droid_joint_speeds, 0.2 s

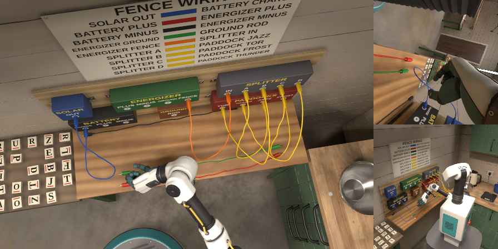R joints 11 45 117 99 -80 -122, 450 -206 135, 70 47 -54, -62 77 -13, 12, tips 15 27 124, 15 66 126, 7 43 74, -10 40 66, -21 39 60. Torso joints 428. Base. Camera 244 -340 1293, 26 -8 -96, -29 -96 0

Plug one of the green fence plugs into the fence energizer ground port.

[0.27, -0.72, -0.73, -0.14, -0.85, -0.67, 0.87, 0.000, 0.000, 0.000, 0.000, 0.000, 0.000, 0.000, 0.000, 0.000, 0.000, 0.000, 0.000, 0.000, 0.000, 0.000, 0.000, 0.000, 0.000, 0.00]
